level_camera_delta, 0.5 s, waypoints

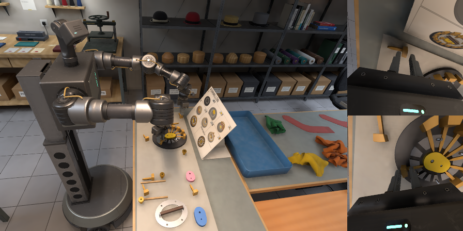R -22 845 845, 0 100 0, 67 0 74, 24. L 118 838 1129, 0 100 0, 30 1 -95, 24. Base. Camera 904, 4 61 79, 100 -7 0

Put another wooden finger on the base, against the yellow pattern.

R496473464500510500500 L500500500 B500500500
